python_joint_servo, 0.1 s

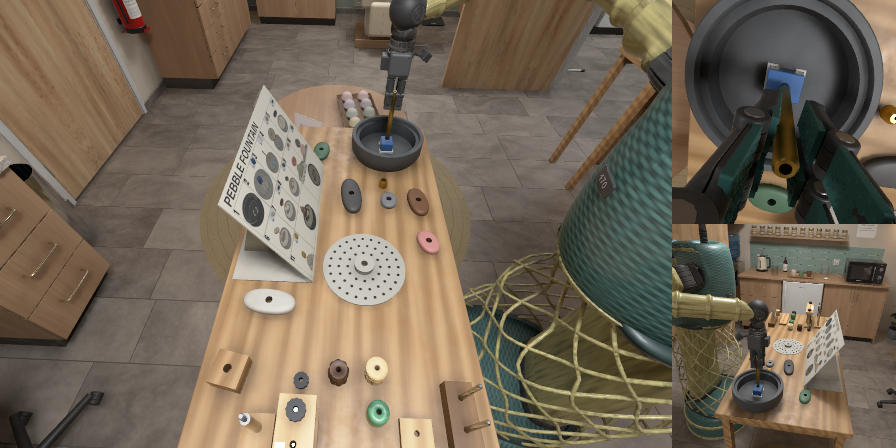R joints 116 68 58 120 95 78 -143, 618 -363 981, 0 0 -100, -21 98 0, 16. Torso joints 679. Base. Camera 504 504 1458, 20 -60 -78, -95 -33 1
arm.servo_j([2.025, 1.184, 1.004, 2.088, 1.651, 1.369, -2.501])
arm.gripper.move(0.016)
torso.move(0.679)
base.move(0.000, 0.000, 0.000)

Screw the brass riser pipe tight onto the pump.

arm.servo_j([2.027, 1.188, 1.004, 2.090, 1.652, 1.371, -2.503])
arm.gripper.move(0.012)
